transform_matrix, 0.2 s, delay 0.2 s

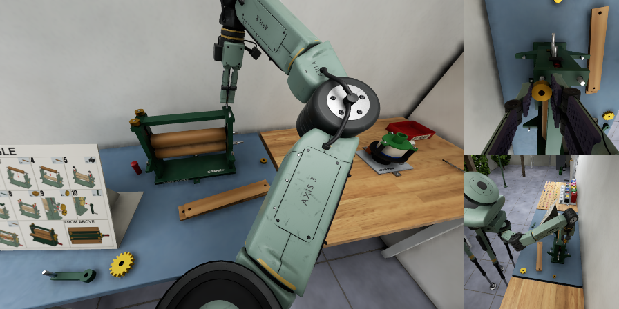R 752 -90 295, -1 13 -99, -100 -1 0, 25. Base. Camera 238 -15 514, 72 -13 -68, -18 -98 0
matrix: 0.005 -1.000 -0.005 0.752 -0.991 -0.006 0.131 -0.090 -0.131 0.005 -0.991 0.295; gripper: 0.025
base: 0.000 0.000 0.000

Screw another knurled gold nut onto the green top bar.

matrix: 0.005 -1.000 -0.005 0.752 -0.991 -0.005 0.131 -0.094 -0.131 0.004 -0.991 0.286; gripper: 0.015
